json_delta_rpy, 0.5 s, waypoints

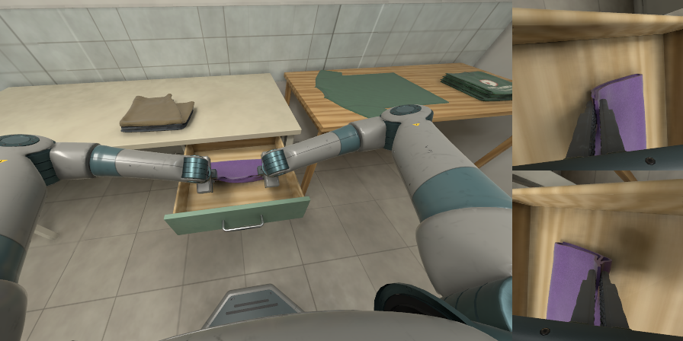R 618 -119 721, 54 0 -84, -84 0 -54, 7. L 627 118 718, 54 0 -84, 84 0 54, 8. Base. Head -8 48. Camera 134 -11 1305, 66 -9 -75, -14 -99 0

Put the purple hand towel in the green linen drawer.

{"right": {"position": {"x": -3.1, "y": -0.2, "z": -9.6}, "rotation": {"roll": 0.2, "pitch": 0.7, "yaw": 0.0}, "grip": 0.05}, "left": {"position": {"x": -4.8, "y": -0.1, "z": -7.4}, "rotation": {"roll": 0.1, "pitch": 0.6, "yaw": 0.0}, "grip": 0.03}, "base": {"forward": -0.1, "left": 0.0, "turn_left": 0.0}}
